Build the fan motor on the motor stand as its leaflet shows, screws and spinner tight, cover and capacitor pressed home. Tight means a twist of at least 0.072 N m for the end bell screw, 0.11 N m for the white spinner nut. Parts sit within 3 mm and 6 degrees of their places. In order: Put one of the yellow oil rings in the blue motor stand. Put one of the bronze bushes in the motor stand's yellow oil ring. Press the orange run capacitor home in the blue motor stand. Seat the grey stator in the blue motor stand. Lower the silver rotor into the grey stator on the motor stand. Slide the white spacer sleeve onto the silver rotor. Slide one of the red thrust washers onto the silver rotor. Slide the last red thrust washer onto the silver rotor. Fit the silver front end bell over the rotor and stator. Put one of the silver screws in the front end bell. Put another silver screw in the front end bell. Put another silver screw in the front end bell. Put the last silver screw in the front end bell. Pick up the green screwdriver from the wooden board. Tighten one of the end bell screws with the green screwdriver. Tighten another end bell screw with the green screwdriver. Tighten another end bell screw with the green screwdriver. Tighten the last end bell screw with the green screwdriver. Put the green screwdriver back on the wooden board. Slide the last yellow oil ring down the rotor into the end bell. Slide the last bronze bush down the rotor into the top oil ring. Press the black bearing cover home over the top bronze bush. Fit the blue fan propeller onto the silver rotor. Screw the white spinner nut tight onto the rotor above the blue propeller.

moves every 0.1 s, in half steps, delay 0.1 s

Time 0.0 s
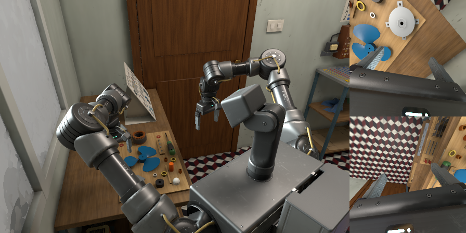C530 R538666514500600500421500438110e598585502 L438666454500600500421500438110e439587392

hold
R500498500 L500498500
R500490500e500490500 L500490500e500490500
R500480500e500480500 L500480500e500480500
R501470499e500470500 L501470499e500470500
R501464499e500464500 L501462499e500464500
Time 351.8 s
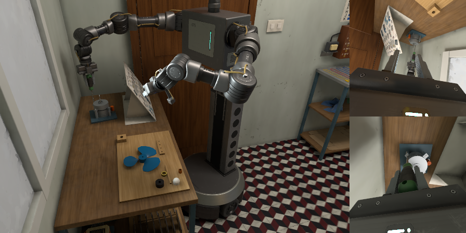C530 R367653610500600500596500528033e416569644 L468626522455562564418500442040e559594468

R496506501499630499500e499506496
R496506501499630499500e500502497
R499506501500630500500
R499506501500630500500e497506503
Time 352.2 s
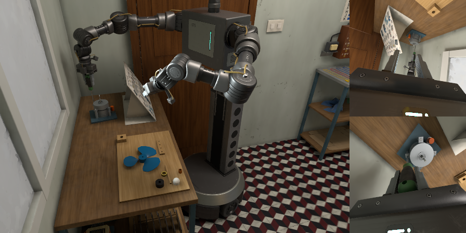C530 R366653611500600500588500452033e416569643 L468626522455562564418500442040e559594468

R499506501500630500500e499504501
R497506503499628499500e499500501
R500506503500622500500
R500506503500580500500
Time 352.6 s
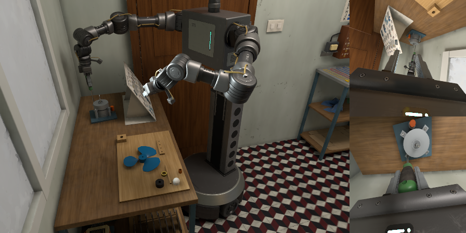C530 R366653611500600500518500402033e416569643 L468626522455562564418500442040e559594468

R500506500500534500500
hold
R500506500
hold
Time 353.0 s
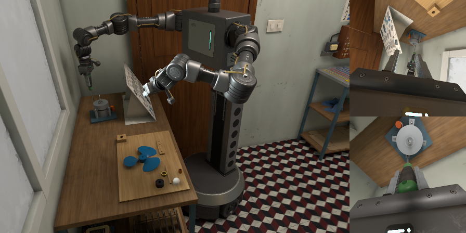C530 R366653611500600500494500400033e416570643 L468626522455562564418500442040e559594468

R500500500499474499500
R499488499499426499500
R500484497500388500500e501466504
R503490497500376500500e501466501
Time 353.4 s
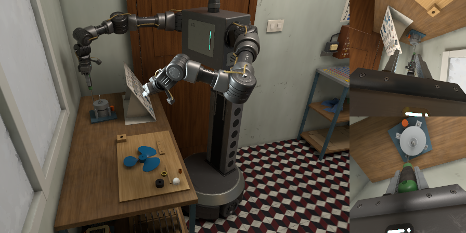C530 R366652611500600500537500407033e416567644 L467626522455562564418500442040e559594468

R506498500500374500500
R501500499500374500500
R501502499500372500500e499494501
R501502499500372500500e499502501
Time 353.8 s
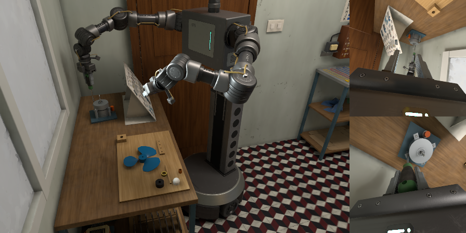C530 R366652610500600500595500469033e416563643 L468626522455562564418500442040e559594468

R503500500500372500500e497506506
R503500500500372500500
R504500502500370500500e498500504
R503498503499372501500e500498508
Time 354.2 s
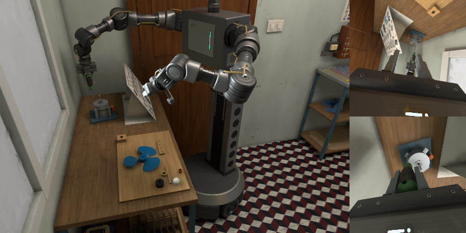C530 R367652610500600500576500564033e416563644 L468626522455562564418500442040e559594468

R501500501499372501500e498500510
R500500503500372500500e498498504
R500502503500372500500e499502501
R501506504500372500500
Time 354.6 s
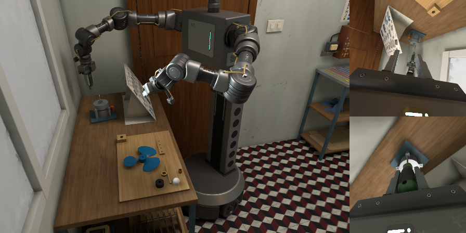C530 R367652611500600500509500600033e416563645 L468626522455562564418500442040e559593468

R501508501500420500500e499510501
R501508499500506500500
R501508499500574500500
R499508499497600500500
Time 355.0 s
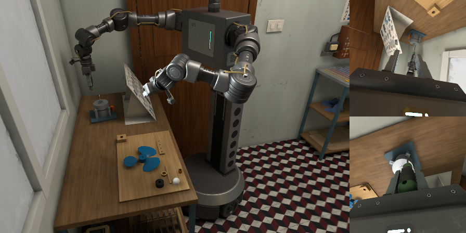C530 R367653611500600501498499600033e416566645 L468626522455562564418500442040e559594468

R499506499499604499500
R499506499499606499500e502514496
R500506497500606500500
R499506499500604500500e499506499
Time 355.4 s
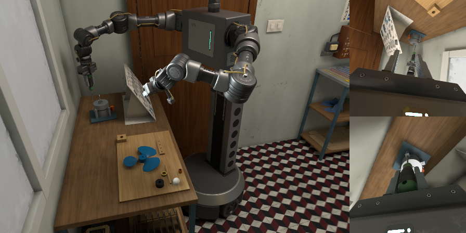C530 R367653611500600500564500577033e416569644 L468626522455562564418500442040e559594468

R499506499500604500500e500500497
R497506500499606499500
R497506500500584500500e500500497
R497506500500546500500
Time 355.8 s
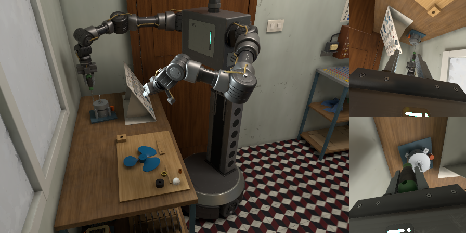C530 R367653610500600500598500521033e416569644 L468626522455562564418500442040e559594468

R500506500
hold
hold
R497506500499548499500
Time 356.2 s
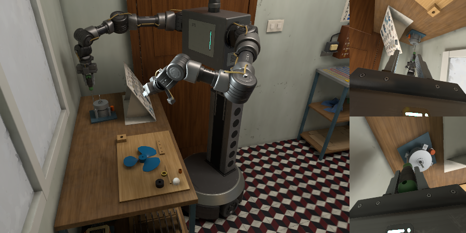C530 R367653610500600500599500515033e416568644 L468626522455562564418500442040e559594468

R497506500499586499500e497508497
R497506500500572500500
R500506500500532500500
hold
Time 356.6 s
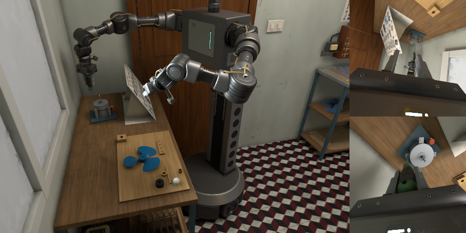C530 R367653610500600500596500473033e416569643 L468626522455562564418500442040e559594468

hold
R499506501499530499500e499500501
R499506501500554500500
R500506500500546500500
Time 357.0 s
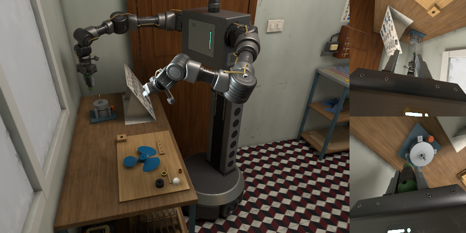C530 R366653610500600500590500457033e416569643 L468626522455562564418500442040e559594468

hold
hold
hold
R500498500
R500490500
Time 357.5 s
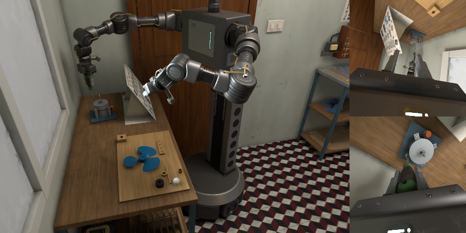C530 R366653610500600500586500450033e416569644 L468626522455562564418500442040e559594468

R500478500e500480503
R500468500500494500500e501468501
R501458499499454501500e503458503
R507468499500410500500e503462503
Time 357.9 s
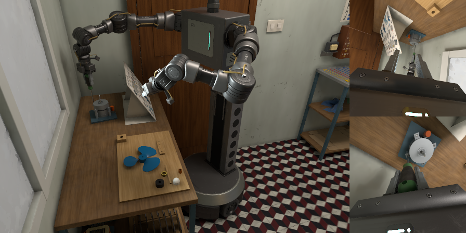C530 R366649610500600500592500460033e416564644 L467626522455562564418500442040e559594468

R506476497500386500500e503468503
R503482494500380500500
R506486489500380500500
R509486483500378500500e505484490
